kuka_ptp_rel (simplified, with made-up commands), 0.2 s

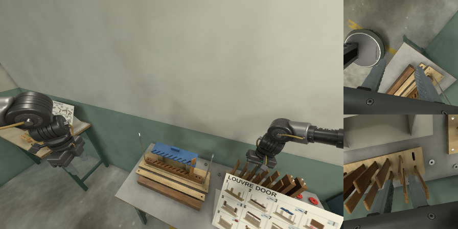R joints 99 65 -122 104 -66 -2 -26, 439 -485 237, 0 0 -100, 46 89 0, 28. L joints 118 49 -119 118 -75 12 -119, 461 351 383, 0 0 -100, 100 -9 0, 52. Torso joints 942. Base. Camera 139 -8 836, 82 -9 -56, -11 -99 0

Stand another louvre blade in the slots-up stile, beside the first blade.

R: PTP_REL {A1 -0.77, A2 -0.46, A3 -0.12, A4 -0.62, A5 0.71, A6 -0.17, A7 -0.14}
L: PTP_REL {A1 -0.12, A2 0.00, A3 -0.08, A4 -0.42, A5 0.05, A6 0.04, A7 -0.41}
